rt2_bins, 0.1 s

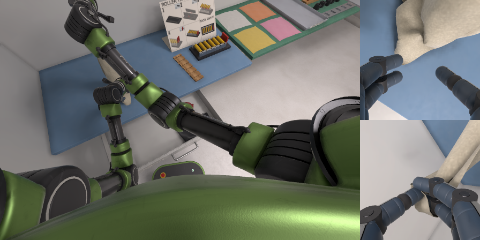R 747 271 1215, 72 38 -59, -69 30 -66, 0, tips 0 -3 142, 12 0 144, -12 2 145. L 581 233 920, 41 20 -89, 79 -56 24, 40, tips 0 28 145, 12 -29 146, -12 -29 146. Base. Head -9 66. Camera 93 -7 1544, 40 -6 -91, -15 -99 0

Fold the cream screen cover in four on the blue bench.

0 130 128 124 128 128 128 255 128 128 128 128 128 128 128 128 128 130 130 124 120 136 136 174 128 131 129 128 126 128 128 126 128 128 128 128 128 128
